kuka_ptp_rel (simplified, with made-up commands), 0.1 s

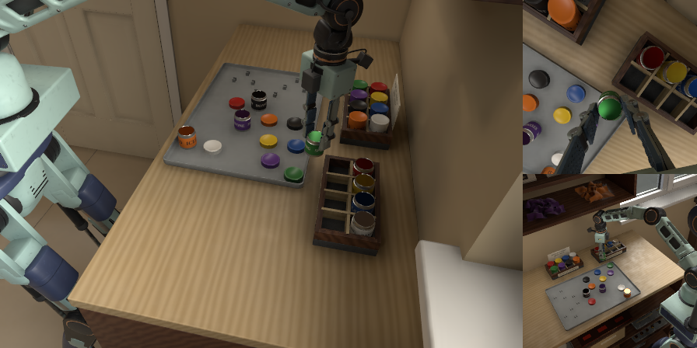R joints 6 59 32 60 -30 68 -18, 666 110 110, 0 0 -100, 68 -74 -1, 42. Torso joints 401. Base. Camera 613 -589 637, -7 72 -69, 99 12 3

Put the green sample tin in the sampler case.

PTP_REL {A1 -1.28, A2 2.97, A3 -0.57, A4 -7.21, A5 -0.19, A6 3.10, A7 -2.06}
GRIP(32.5)
